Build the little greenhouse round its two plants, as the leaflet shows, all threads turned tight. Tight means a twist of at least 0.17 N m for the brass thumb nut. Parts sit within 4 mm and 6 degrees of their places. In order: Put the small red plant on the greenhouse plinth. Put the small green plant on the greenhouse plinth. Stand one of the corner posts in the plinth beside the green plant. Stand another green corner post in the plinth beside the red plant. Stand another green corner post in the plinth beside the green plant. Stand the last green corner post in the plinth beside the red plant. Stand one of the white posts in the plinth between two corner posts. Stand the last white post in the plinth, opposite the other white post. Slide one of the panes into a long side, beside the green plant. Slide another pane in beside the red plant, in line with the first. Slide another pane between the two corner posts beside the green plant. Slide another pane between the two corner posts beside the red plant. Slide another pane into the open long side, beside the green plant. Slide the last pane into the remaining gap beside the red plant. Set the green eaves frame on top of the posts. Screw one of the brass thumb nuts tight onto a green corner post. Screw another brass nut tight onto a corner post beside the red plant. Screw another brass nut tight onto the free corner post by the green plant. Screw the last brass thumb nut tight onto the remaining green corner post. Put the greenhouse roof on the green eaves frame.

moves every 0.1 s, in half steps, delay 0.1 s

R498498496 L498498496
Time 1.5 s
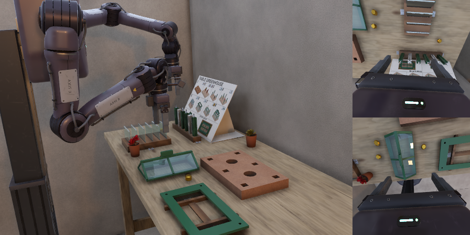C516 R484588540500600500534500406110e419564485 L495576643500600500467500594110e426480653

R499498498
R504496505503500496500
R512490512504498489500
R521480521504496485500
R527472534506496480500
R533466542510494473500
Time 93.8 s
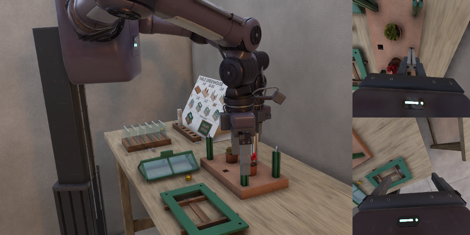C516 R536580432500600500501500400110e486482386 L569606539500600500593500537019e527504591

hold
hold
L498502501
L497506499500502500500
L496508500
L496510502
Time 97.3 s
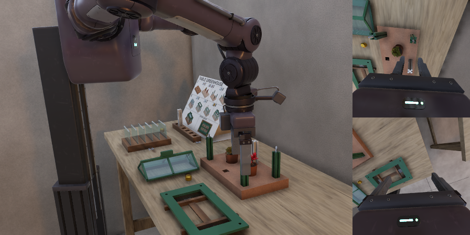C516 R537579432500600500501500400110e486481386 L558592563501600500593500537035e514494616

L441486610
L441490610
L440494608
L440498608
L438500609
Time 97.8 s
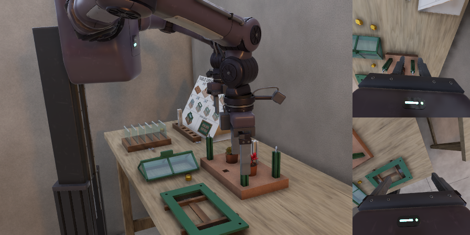C516 R537579432500600500501500400110e486482386 L544590591500600500593500537035e493492632

L438502609
L438504609
L440504608
L440504608
L442506607
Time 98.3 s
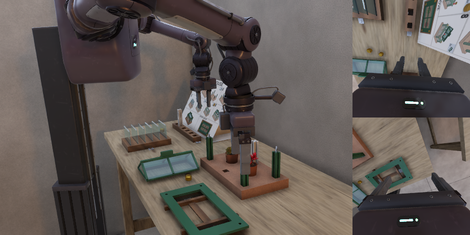C516 R536579432500600500501500400110e486482386 L526591625500600500593500537035e460491641

L442508607e442498499
Re502502499 L445508608e450502497
L446508610e463502496
L447510609e477498498
L447514609e490498498
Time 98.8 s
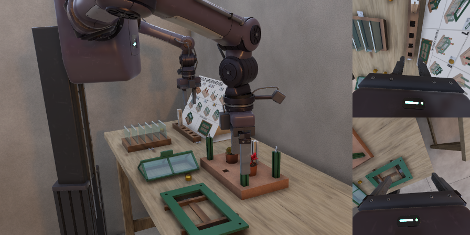C516 R536579432500600500501500400110e486482386 L511594656500600499593500537035e447490640

L450520610e507500501
L455526605
L464538588
L474550563
L487554533
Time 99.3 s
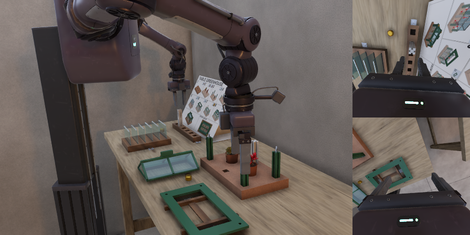C516 R536579432500600500501500400110e486482386 L501602680500600499593500537035e451490641

L495550509
L496544497
L496538495
L496522497
hold
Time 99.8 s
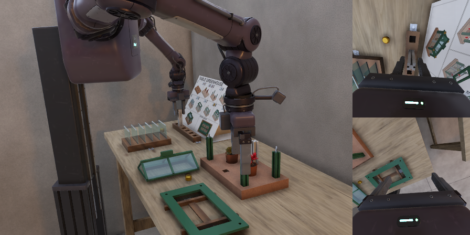C516 R537579432500600500501500400110e486482386 L500615683500600500593500537035e462493641

L499498498
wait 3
L498498496
L499498494
hold
hold
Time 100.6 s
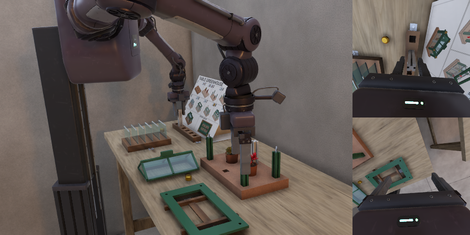C516 R537579432500600500501500400110e486482386 L500616683500600500593500537035e463493641

L498498496500500500464
hold
hold
hold
hold
hold
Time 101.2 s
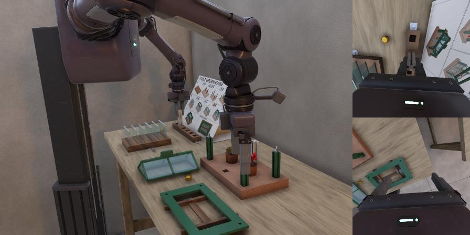C516 R537579432500600500501500400110e486482386 L500616682500600500593500537019e463493641

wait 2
L497476499
L498450496
L502432481
L507424459
L513430430
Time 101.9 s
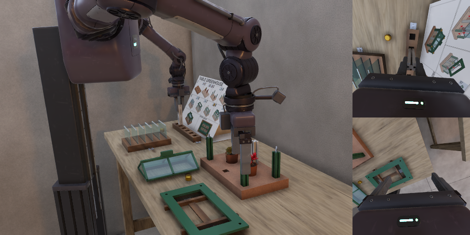C516 R537579432500600500501500400110e486482386 L501607681500600500593500537019e455491641

L521446404
L522462388
L520474382
L514484380
L510488380
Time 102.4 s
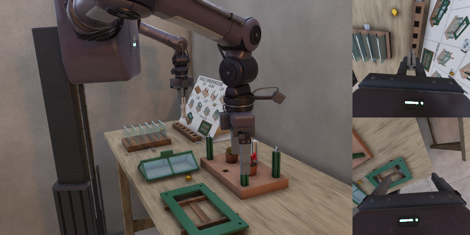C516 R537579432500600500501500400110e487482386 L506593652500600500593500537019e442488639

L505490378
L502492377
L499494377e523510507
L498494377
L498496379
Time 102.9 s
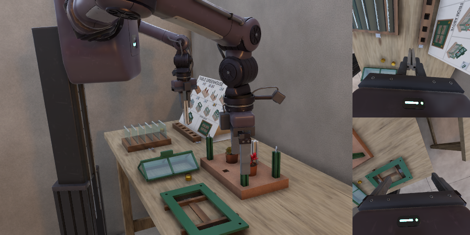C516 R536579432500600500501500400110e486482386 L508591618500600500593500537019e446489640

L497498380
L498500379
L500502378
L505504378
L512506379e648522463
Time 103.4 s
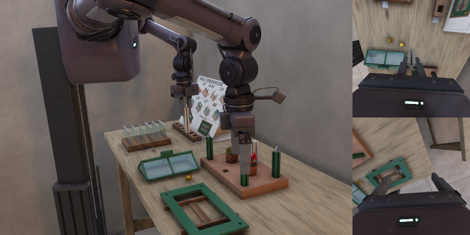C516 R537579432500600500501500400110e486482386 L508591584500600500593500536019e473494639

L520508382e653524444
L530512384e648524424
L538518389
L550520395
L560526401
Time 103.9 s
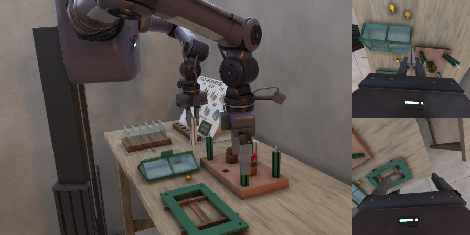C516 R537580432500600500501500400110e486482386 L517595553500600500593500537019e510501618

L567530409
L574530419
L574532432e543516418
L559528452e529510435
L540522472
